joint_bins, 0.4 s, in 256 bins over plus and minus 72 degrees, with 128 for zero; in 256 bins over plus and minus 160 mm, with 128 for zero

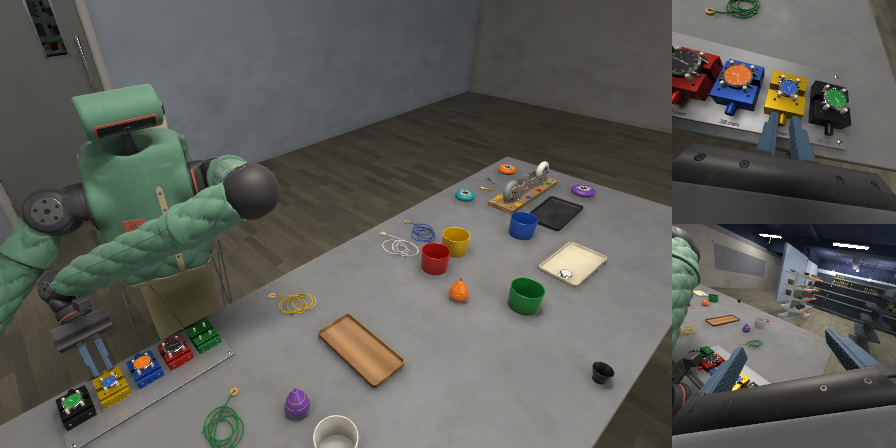R joints 32 42 13 134 -97 68 -24, 623 -314 295, 68 73 -7, 68 -59 44, 110. L joints 112 4 -108 122 -115 99 135, 592 -152 31, 72 22 -66, 29 -96 0, 17. Torso joints 483. Base. Camera 1350 103 768, -78 33 -54, 41 91 -4

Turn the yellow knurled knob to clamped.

128 128 128 128 128 128 128 255 129 129 127 130 128 127 129 37 128 128 128 128
